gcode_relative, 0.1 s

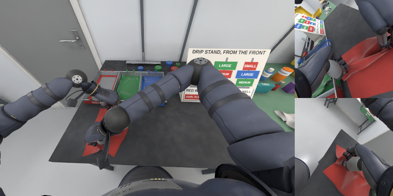R 281 158 50, 0 0 -100, 19 98 0, 0, tips 16 50 122, 21 65 124, 4 58 127, -13 56 121, -28 59 109. L 446 123 50, 0 0 -100, 19 98 0, 0, tips 15 -31 122, 18 -41 122, 5 -43 124, -13 -47 121, -28 -49 110. Base. Head -8 50. Camera 127 -10 505, 64 -9 -77, -14 -99 0

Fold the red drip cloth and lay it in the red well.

T1 G91 G1 X0.1 Y0.6 Z5.8
T2 G91 G1 X-0.8 Y0.2 Z5.7
